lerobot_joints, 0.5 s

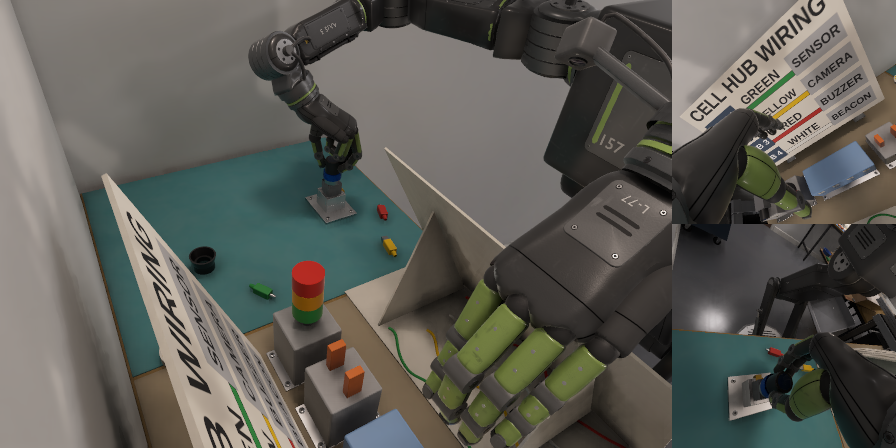R joints 85 75 -94 94 -62 102 56, 329 -397 107, 0 0 -100, -81 59 0, 21, tips 15 28 124, 24 64 125, 6 64 125, -10 43 56, -22 42 51. L joints 88 35 -55 104 61 -105 55, 518 149 323, 0 0 -100, -100 0 0, 96, tips 15 12 123, 21 -106 124, 4 -106 125, -13 -107 122, -28 -104 102. Torso joints 450. Base. Camera 729 247 588, -42 -65 -64, -86 50 6
{"right_j1.pos": 85.3, "right_j2.pos": 75.3, "right_j3.pos": -94.2, "right_j4.pos": 94.2, "right_j5.pos": -61.8, "right_j6.pos": 102.5, "right_j7.pos": 56.2, "right_grip.pos": 22, "right_thumb_x.pos": 15.3, "right_thumb_y.pos": 28.0, "right_thumb_z.pos": 124.3, "right_index_x.pos": 24.3, "right_index_y.pos": 63.7, "right_index_z.pos": 125.4, "right_middle_x.pos": 6.5, "right_middle_y.pos": 63.8, "right_middle_z.pos": 125.2, "right_ring_x.pos": -9.8, "right_ring_y.pos": 42.6, "right_ring_z.pos": 55.6, "right_little_x.pos": -22.3, "right_little_y.pos": 42.1, "right_little_z.pos": 50.9, "left_j1.pos": 87.6, "left_j2.pos": 35.2, "left_j3.pos": -55.2, "left_j4.pos": 103.8, "left_j5.pos": 60.8, "left_j6.pos": -105.0, "left_j7.pos": 54.8, "left_grip.pos": 100, "left_thumb_x.pos": 15.0, "left_thumb_y.pos": 12.0, "left_thumb_z.pos": 123.1, "left_index_x.pos": 21.1, "left_index_y.pos": -105.6, "left_index_z.pos": 124.2, "left_middle_x.pos": 4.0, "left_middle_y.pos": -106.2, "left_middle_z.pos": 125.3, "left_ring_x.pos": -12.6, "left_ring_y.pos": -106.9, "left_ring_z.pos": 121.5, "left_little_x.pos": -28.1, "left_little_y.pos": -104.4, "left_little_z.pos": 102.2, "t1.pos": 449.8, "forward.pos": 0.0, "left.pos": 0.0, "turn_left.pos": 0.0}

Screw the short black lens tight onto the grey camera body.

{"right_j1.pos": 81.5, "right_j2.pos": 90.5, "right_j3.pos": -91.6, "right_j4.pos": 101.2, "right_j5.pos": -54.1, "right_j6.pos": 75.7, "right_j7.pos": 92.0, "right_grip.pos": 6, "right_thumb_x.pos": 18.2, "right_thumb_y.pos": 49.9, "right_thumb_z.pos": 117.3, "right_index_x.pos": 22.3, "right_index_y.pos": 52.5, "right_index_z.pos": 122.1, "right_middle_x.pos": 5.4, "right_middle_y.pos": 52.6, "right_middle_z.pos": 121.1, "right_ring_x.pos": -9.9, "right_ring_y.pos": 42.7, "right_ring_z.pos": 55.4, "right_little_x.pos": -22.0, "right_little_y.pos": 42.2, "right_little_z.pos": 51.1, "left_j1.pos": 87.9, "left_j2.pos": 35.0, "left_j3.pos": -55.2, "left_j4.pos": 103.4, "left_j5.pos": 60.9, "left_j6.pos": -105.1, "left_j7.pos": 54.6, "left_grip.pos": 100, "left_thumb_x.pos": 15.0, "left_thumb_y.pos": 11.9, "left_thumb_z.pos": 123.1, "left_index_x.pos": 21.1, "left_index_y.pos": -105.6, "left_index_z.pos": 124.2, "left_middle_x.pos": 4.0, "left_middle_y.pos": -106.2, "left_middle_z.pos": 125.3, "left_ring_x.pos": -12.6, "left_ring_y.pos": -106.9, "left_ring_z.pos": 121.5, "left_little_x.pos": -28.2, "left_little_y.pos": -104.3, "left_little_z.pos": 102.2, "t1.pos": 447.3, "forward.pos": 0.0, "left.pos": -0.1, "turn_left.pos": 0.0}
